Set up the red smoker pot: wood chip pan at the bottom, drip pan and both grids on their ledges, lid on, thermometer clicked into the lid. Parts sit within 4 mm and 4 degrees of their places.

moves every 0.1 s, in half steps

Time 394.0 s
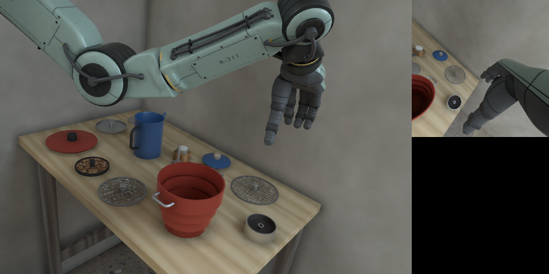C526 R552566405500600500553500585115t519487648i527625649m505626650r484626645e465546394

hold
B495500500
B485500500
B474500500
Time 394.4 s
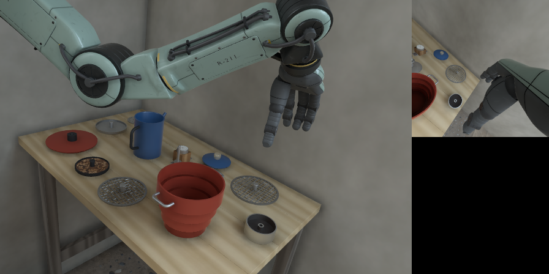C526 R550566403500600499553501585115t519487648i527625649m505626650r484626645e463546391

B471500500
B479500500
hold
hold
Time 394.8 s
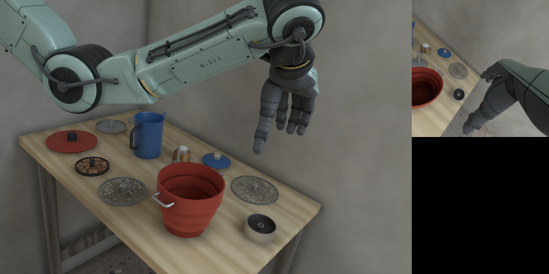C526 R545565394500600501553499585115t519487648i527625649m505626650r484626645e458546384

hold
hold
hold
hold
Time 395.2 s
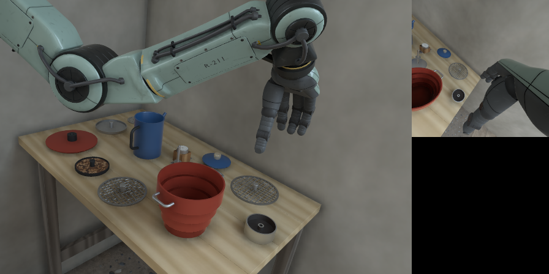C526 R545565395500600500553500585115t519487648i527625649m505626650r484626645e459546384

hold
hold
hold
hold
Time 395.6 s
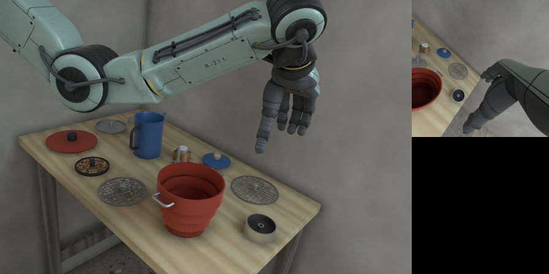C526 R546566396500600500553500585115t519487648i527625649m505626650r484626645e459546384

R498500496
R498512499e500514500
R500530503e500530500
R500544503e499542502
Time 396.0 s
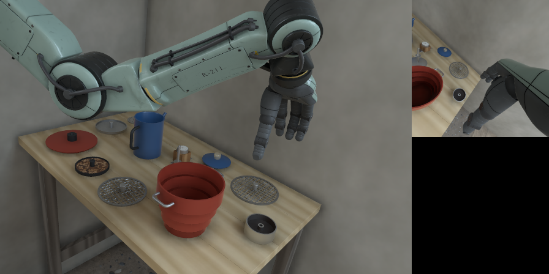C526 R546570396500600500553500585115t519487648i527625649m505626650r484626645e459549384

R500550500e497546500
R498550499e497546500
R498542499e500542500
R500538500e500540500
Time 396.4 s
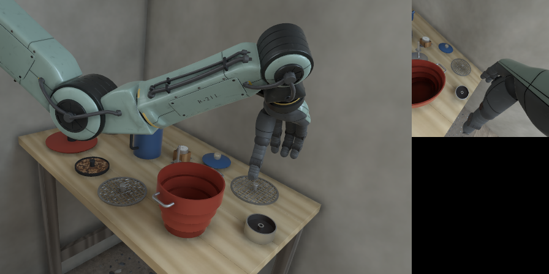C526 R545581396500600500553500585115t519487648i527625649m505626650r484626645e458559384

R502536501e500538500
R500528500e503534500
Re503520500
hold
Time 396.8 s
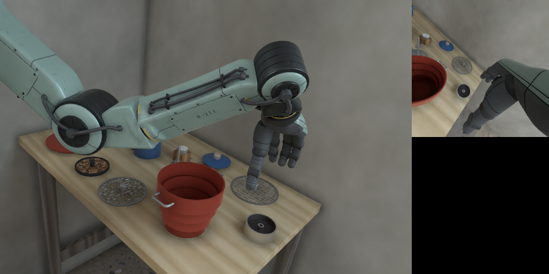C526 R546585396500600500553500585115t519487648i527625649m505626650r484626645e459566384

hold
hold
hold
hold
Rr500498500
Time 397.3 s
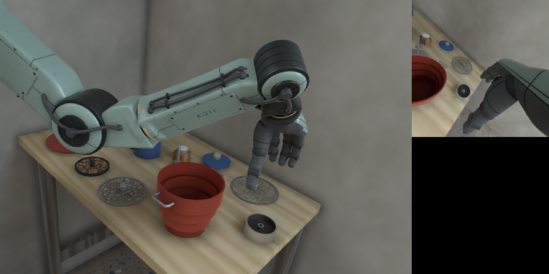C526 R546585396500600500553500585115t519487648i527625649m505626650r484626645e459566384

Ri502500500m501500500r500477500
Ri503500500m502500500r501439484
Rm503500500r502429448
Rr502455439
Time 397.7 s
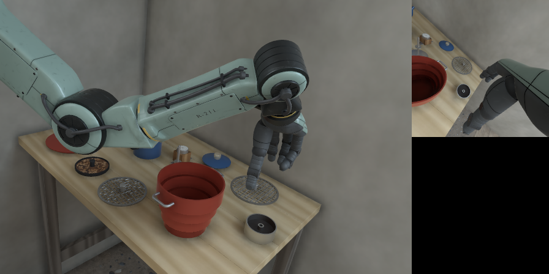C526 R546585396500600500553500585115t519487648i530625649m508626650r485552608e459566384

Rr502487457
Rr501498487
Rr501500495
R496502505t500502501i500496501m500498500
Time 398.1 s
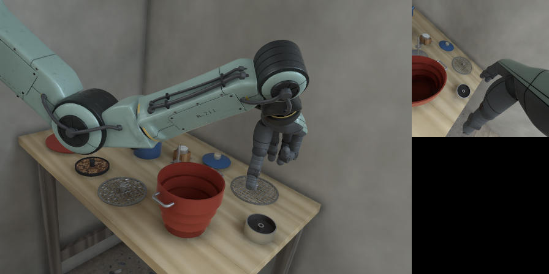C526 R546585396500600500553500585115t519487647i530625649m508626650r487548581e459566384

R484506523500498500500t500505501i500492501m500495500r500501498
R468514544500494500500t500508501i500490500m500492500
R453520562500492500500t500510501i501490500m500490500
R440522573500490500500t500509501i501491500m500490500
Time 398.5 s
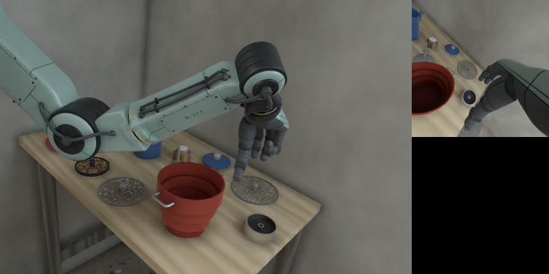C526 R537589406500600500549500587098t520496649i531612650m508615650r487548580e454573389

R435524577500490500500t500506500i500490500m500489500
R433526575502490501500t500504498i500490500m500489500
R430526573500488503500t500503498i500490500m500489500
R429524572500488503500t500506500i500490500m500490500
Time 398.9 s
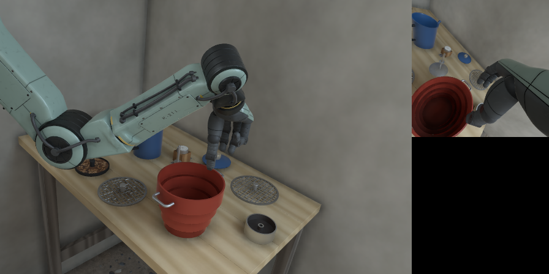C526 R522594423500600500542500591077t520504649i531598650m508601650r487548580e444584397

R427524571502490501500t500509500i500489500m500490500
R424524568502490501500t500511500i500489500m500490500
R422522564500490500500t500511500i500489500m500489500
R420522560500488500500t500511500i500495500m500489500
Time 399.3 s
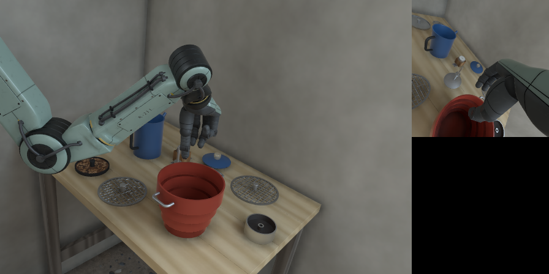C526 R505599438501600500534500594050t520517649i531584650m508587650r487548580e432593404

R419522558500488503500t500511500i500495500m500495500
R415522557500490503500t500511500m500495500
R413520553502490501500t500502500i500499500m500499500
R411520549502488501500t501510498i499493498m500492498r500500498
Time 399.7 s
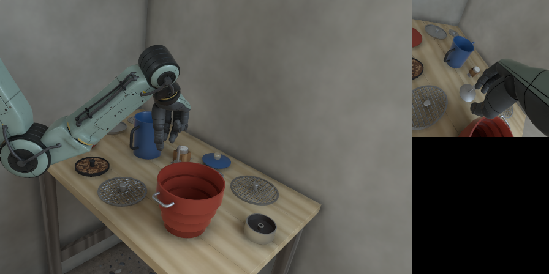C526 R486604450501600500527500596036t520526649i531581650m508582650r487548580e418600408

R408518545500488503500t500501500i500499500m500499500r500500499
R408518542500490503500t500503500
R406520541502490501500t500508498i500497499m500497499
R406520538502488501500t501522494i499490497m499490496r500500497
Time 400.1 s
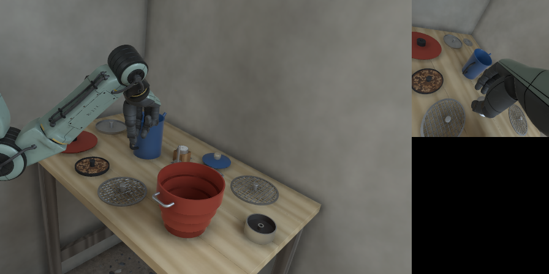C526 R465608459501600500518500598023t520535647i530577649m508577649r487548579e403605410

R405522536502488501500t499499501i500502501m500502501r500500501
R405528536502490501500t499492503i501506502m500506502
R408534535500490503500
R411540535500490503500i500502500
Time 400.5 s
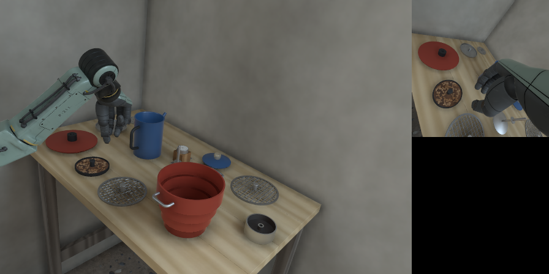C526 R444615467500600500510500599029t519532649i531580650m508581650r487548580e386608407

R421552532502492501500
R434560527502492501500
R457558516
R480548508
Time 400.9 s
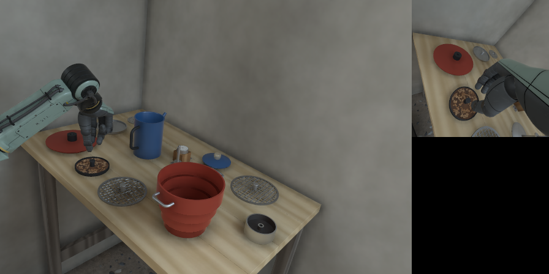C526 R432627472500600500506500600030t519532649i531580650m508581650r487548580e372608399

R495528504
hold
hold
hold
R501520498
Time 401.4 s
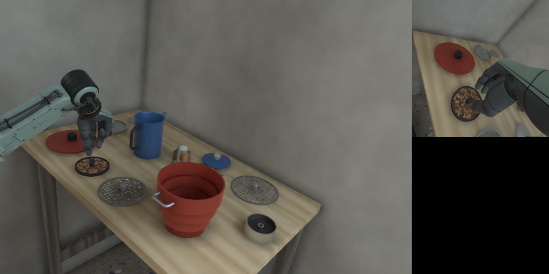C526 R431629472500600500506500600030t519532649i531580650m508581650r487548580e370608398

R503542500
R503552500
R501550498t500503500i500498500m500498500
R500538500t500507500i500495500m500495500
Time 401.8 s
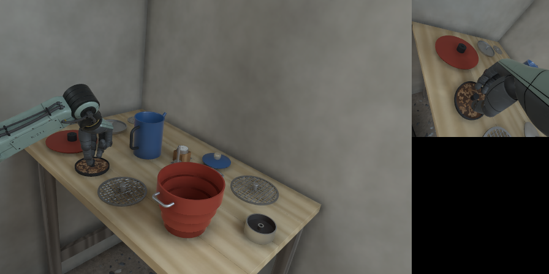C526 R432640472499600500506500600029t519532649i531580650m508580650r487548580e367608396

R500524500i500495500
R500512500t500505500i500495500m500495500
Rt500505500i500495500m500495500
Rt500505500i500495500m500495500
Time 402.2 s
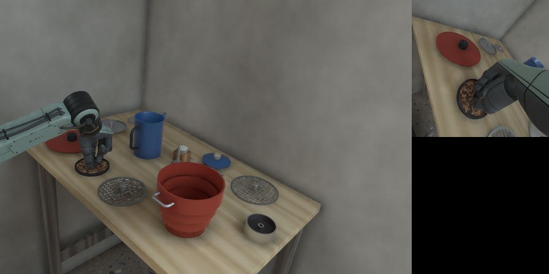C526 R432643472500600500506500600015t519539649i531573650m508574650r487548580e366608395

Rt500506500i500494500m500495500
Rt500506500i500494500m500495500
Rt500502499i500494500m500495500
Rt500501499i500500499m500495500
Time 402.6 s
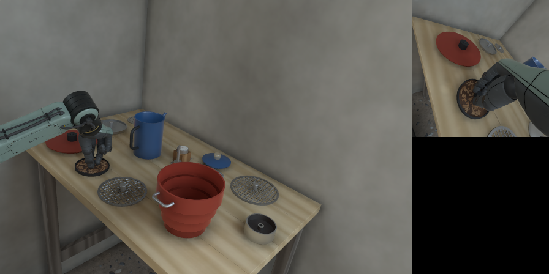C526 R432643472500600500506500600006t519542650i531568651m508567650r487548580e366608395

Rm500495500
Rt501507498i499495498m500500499
Rt501511497i499492499m500499498r500500497
R500498500t501512497r500500496
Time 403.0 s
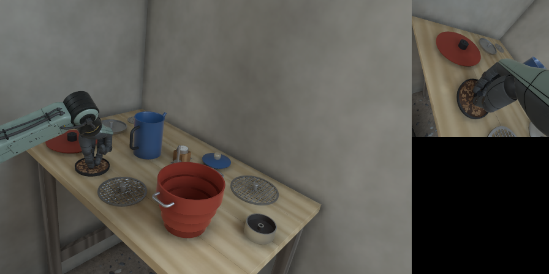C526 R432643472500600500506500600004t519543649i531568650m508566650r487549579e366608395

R500484500t501510497m500497498
R500464500m500497499r500500497
R504436498r500500497
R509414494500502500500
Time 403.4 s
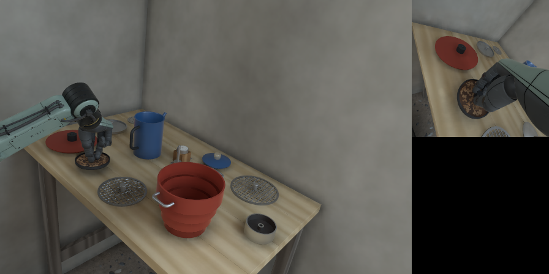C526 R432635472500600500506500600003t519544648i532567651m508566650r487549574e368608396

R518402488500508500500t502510497i498492497r500500497
R527400483500514500500t502511497m500496498r500501497
R541406473497522500500t502512497i498491497r500501497
R556416464497528500500r500501497
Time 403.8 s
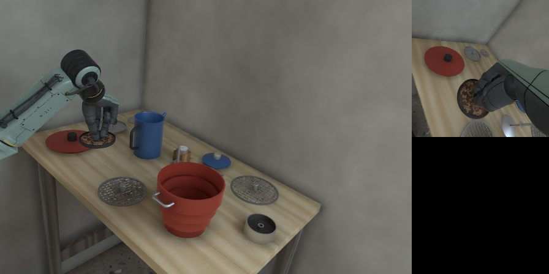C526 R438614468501600500517499599003t519544649i532567651m508565649r487549571e378608403

R565432458499532502500
R570450454500536500500r500501498
R572464451500538500500
R572476451497536500500i497491497r499502499
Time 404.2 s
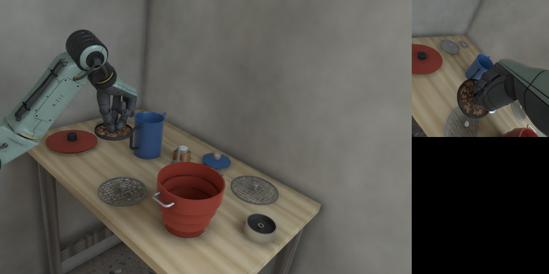C526 R453602458500600501542499591002t519545649i532567651m508565649r487551568e390608407

R572486451497536500500
R571494453498536499500
R571498453498538499500
R571500453498538499500
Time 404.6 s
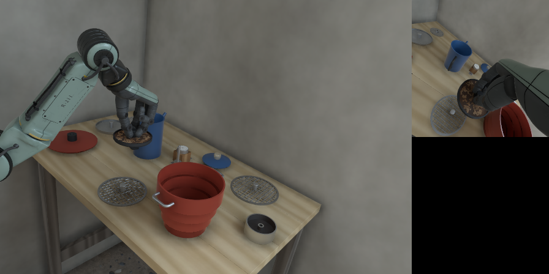C526 R468600448499600500565500576002t519545649i532567651m508565649r486552567e397607407

R572500451498536499500
R572502451498536499500
R571502453500536497500
R571500453500536497500t503512496
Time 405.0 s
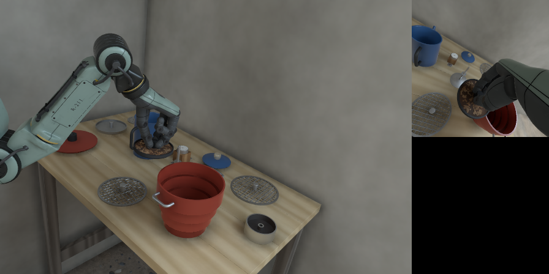C526 R484600437500600500583500556002t519545649i532567651m508565649r486552567e403605407

R571502453498538499500
R572502451498538499500
R572502451498536499500
R568500453498536499500
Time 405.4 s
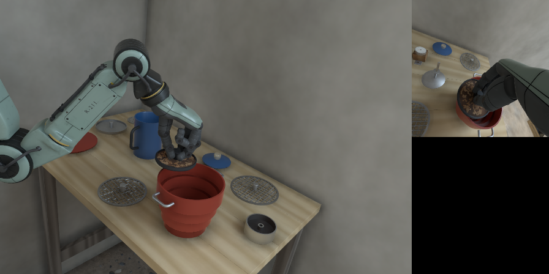C526 R499601427499600500595501531002t519545649i532567651m508565649r486552567e411603406

R561500460500532497500
R547500469500524497500
R526500481498514499500
R507500493
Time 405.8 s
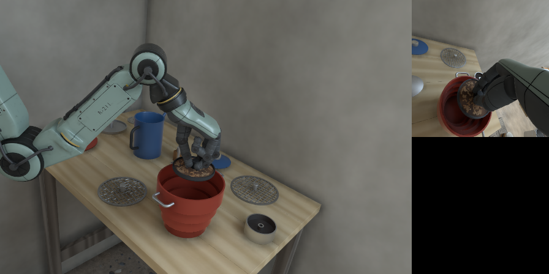C526 R509601420499600500599501513002t519545649i532567651m508565649r486552567e417601406

hold
R500498500500500497500
hold
hold
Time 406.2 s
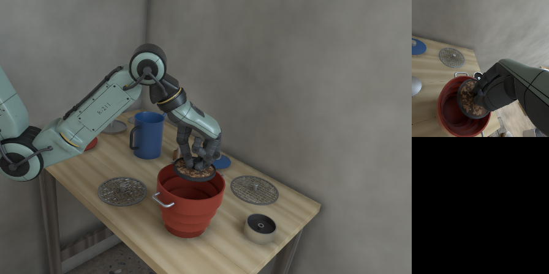C526 R510601420500600500599500513002t519545649i532567651m508565649r486552567e416601406

R500516500
R499534502
R497550500
R498558499t504512497i497490496
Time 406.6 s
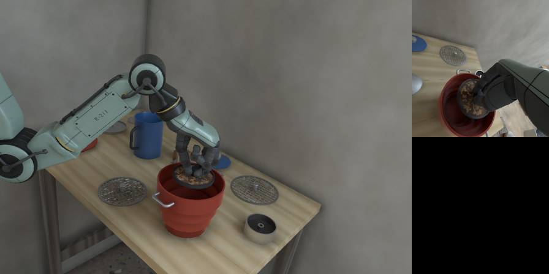C526 R510608420500600500599500513002t519545649i532567651m508565649r486552567e412603405

R498570499
R498578499
R497580500
R499576502
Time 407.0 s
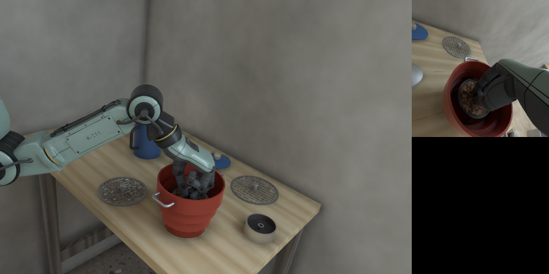C526 R509625420500600500599500513002t520545649i531567651m508565649r486552567e403605405

R500566500
R500554500
R500542500
R500532500
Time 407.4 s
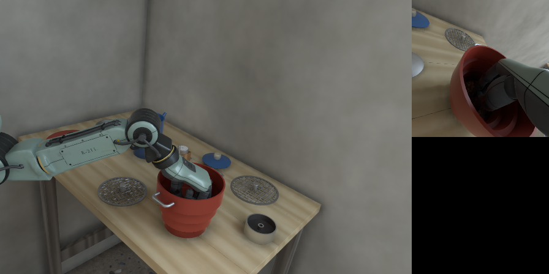C526 R509637420501600500599499513003t520543650i531566650m508564649r486552567e398606404

R500528500
R500522500t501510497i498493498m500499500
R500512500t500502499i499498499m500500499
Rt500498501i500500499m500500499
